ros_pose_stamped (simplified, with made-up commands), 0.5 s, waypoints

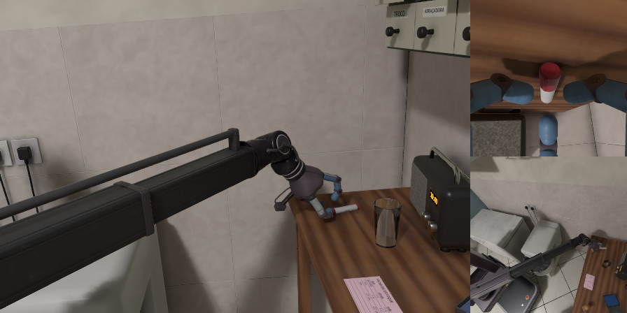R 735 874 25, 57 31 -76, -2 93 37, 30, tips 0 -23 133, 20 11 133, -20 11 132. Camera 629 -130 488, -13 95 -30, 99 11 -7
pose: {position: {x: 0.7346, y: 0.8741, z: 0.0253}, orientation: {x: 0.047, y: 0.936, z: 0.183, w: 0.296}}
gripper: {position: 0.0297}
thumb: {thumb_x: 0.0000, thumb_y: -0.0231, thumb_z: 0.1328}
index: {index_x: 0.0200, index_y: 0.0114, index_z: 0.1329}
middle: {middle_x: -0.0196, middle_y: 0.0111, middle_z: 0.1324}

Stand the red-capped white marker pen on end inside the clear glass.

pose: {position: {x: 0.7351, y: 0.8735, z: 0.0101}, orientation: {x: 0.047, y: 0.936, z: 0.183, w: 0.296}}
gripper: {position: 0.0294}
thumb: {thumb_x: 0.0000, thumb_y: -0.0230, thumb_z: 0.1328}
index: {index_x: 0.0202, index_y: 0.0117, index_z: 0.1329}
middle: {middle_x: -0.0197, middle_y: 0.0111, middle_z: 0.1323}
